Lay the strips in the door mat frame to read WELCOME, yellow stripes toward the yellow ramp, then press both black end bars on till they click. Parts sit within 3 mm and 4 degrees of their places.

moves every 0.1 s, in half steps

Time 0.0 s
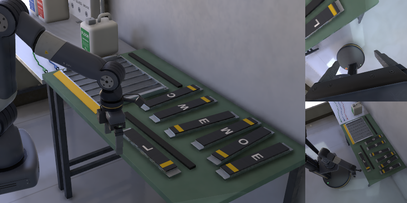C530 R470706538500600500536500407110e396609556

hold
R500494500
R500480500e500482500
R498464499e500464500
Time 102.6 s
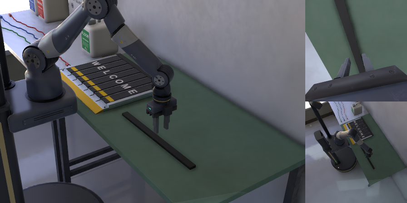C530 R509743612500600500581500559037e454623632

hold
hold
R490512512
R481526523
R476540530
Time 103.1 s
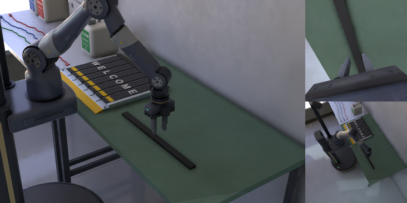C530 R507747615500600500581500559037e454624633

R476548527
R484546518500502500500
R494534505
R497520503
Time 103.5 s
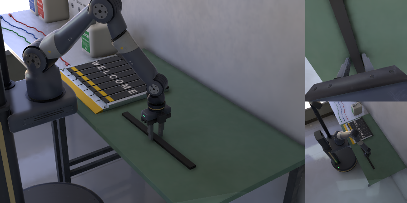C530 R504756619500600500581500558037e458627634

R499504501500500500463
hold
R500496500
hold
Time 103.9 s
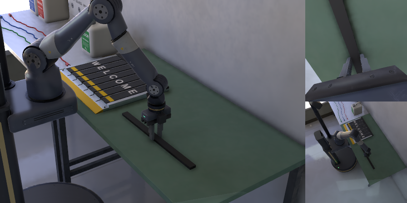C530 R504756619500600500581500558027e458628634

hold
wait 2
R500474500
R497448503
R484428518
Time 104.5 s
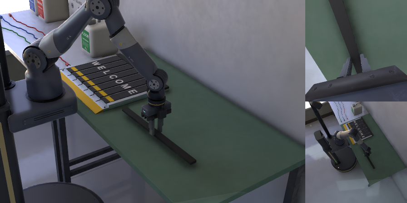C530 R504749619500600500581500558027e455624635

R469426537
R447450563
R429480585
R421496597
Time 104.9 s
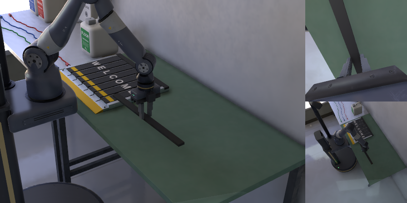C530 R492740634500600499581500558027e445613643

R421498597
R420500599
R421500597503502500500
R420502599
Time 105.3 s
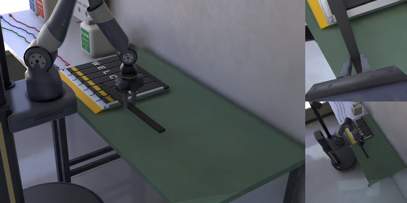C530 R474740656500600500582500557027e437606654

R421502597
R421502597
R423502596
R421504597
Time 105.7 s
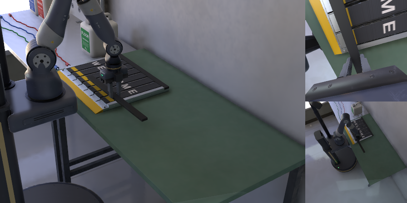C530 R457741677500600500582500557027e430603666

R421504597501502501500
R421504597
R420504599
R420504599
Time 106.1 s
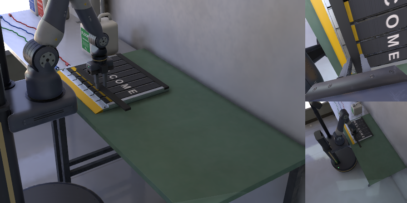C530 R440742698501600499582500557027e422602680

R421504597
R427504592
R436504581
R449502563
